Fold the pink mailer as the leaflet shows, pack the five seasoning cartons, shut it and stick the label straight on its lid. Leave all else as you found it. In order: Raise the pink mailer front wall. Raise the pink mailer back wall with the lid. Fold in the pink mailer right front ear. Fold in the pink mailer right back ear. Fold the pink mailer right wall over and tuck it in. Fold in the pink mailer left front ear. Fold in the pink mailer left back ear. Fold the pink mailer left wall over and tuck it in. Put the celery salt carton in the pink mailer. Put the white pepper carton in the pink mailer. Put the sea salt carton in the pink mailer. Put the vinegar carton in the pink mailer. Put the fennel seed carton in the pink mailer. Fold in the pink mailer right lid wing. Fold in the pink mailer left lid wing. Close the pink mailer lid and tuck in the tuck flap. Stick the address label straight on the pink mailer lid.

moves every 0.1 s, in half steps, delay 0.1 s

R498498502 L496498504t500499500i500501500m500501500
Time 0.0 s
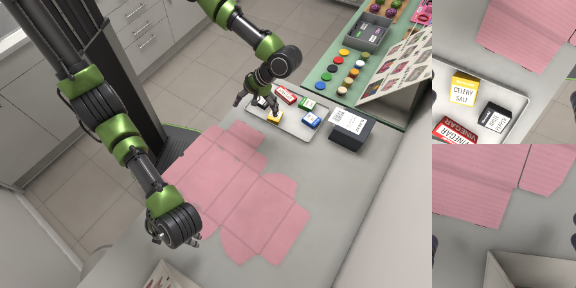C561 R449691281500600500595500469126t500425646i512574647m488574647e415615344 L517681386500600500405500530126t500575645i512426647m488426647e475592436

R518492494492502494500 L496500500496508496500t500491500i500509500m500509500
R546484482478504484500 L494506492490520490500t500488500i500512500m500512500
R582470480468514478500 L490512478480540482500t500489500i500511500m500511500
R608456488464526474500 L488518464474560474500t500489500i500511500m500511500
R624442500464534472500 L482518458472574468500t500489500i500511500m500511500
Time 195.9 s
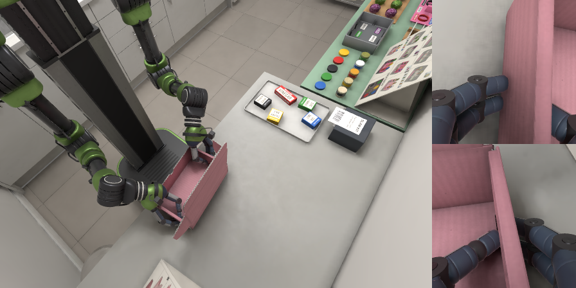C561 R445710296557566452440494420003t500490643i512509647m488510645e346698368 L470710351529587459447478418004t500516643i512496643m488494645e417698453

L496502492516498488500
L496502490518498486500
L494502490520500486500
L494500490520500486500
L494500490520500486500i500515491m500524486
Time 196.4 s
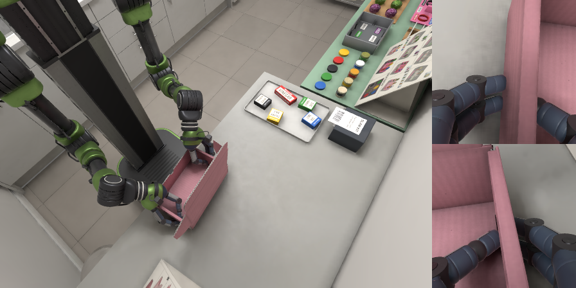C561 R445710296557566452440494421003t500490643i512509647m488510645e346698368 L470710351536588469447492416003t500515642i512495643m488494645e419698450

L496500490518500488500
L496500492512500492500t500482492i500517491
hold
hold
hold
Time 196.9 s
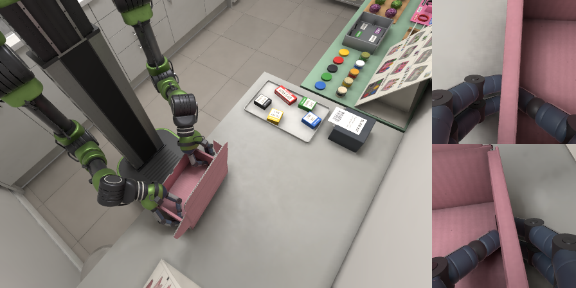C561 R445710296557566452440494421003t500490643i512509647m488510645e346698368 L470710351543588480447506416003t500514642i512493643m488494645e421697446

Lt500488495i500514493m500519490
L498498494t500496498i500505498m500507497
L500496492t500501500i500499500m500499500
L502494490498502496500t500502500i500498500m500498500
L510492486494502490500
L518490484490502484500
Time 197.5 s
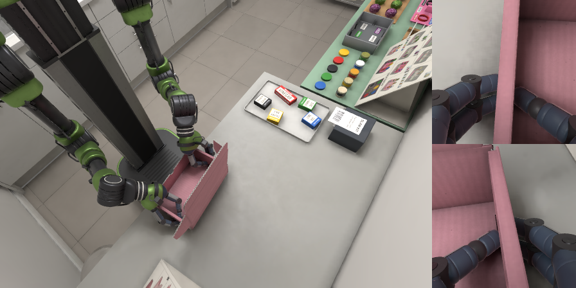C561 R445710296557566452440494421003t500490643i512509647m488510645e346698368 L470710350544588479447507416009t500516642i512490644m488491646e421697446

L522490482486502480500t500499500
L524490482484502478500t500497500i500502499
L522494484484502476500t500496500i500503499m500503499
L520496486486502478500
L514496490490502484500m500504498
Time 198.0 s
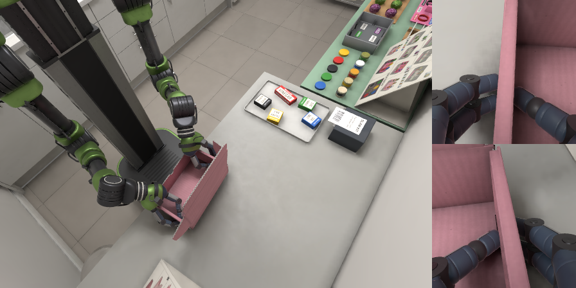C561 R445710296557566452440494421003t500490643i512510647m488510645e346698368 L475708346555578471446506416007t500514642i512489644m488490646e419698448

L510498492492500490500t500498499i500504498
L506500496496500494500t500497499m500505498
Ri500472485 L504500496i500504498
Li500504499m500505498
hold
Lt500497499i500505499m500506498
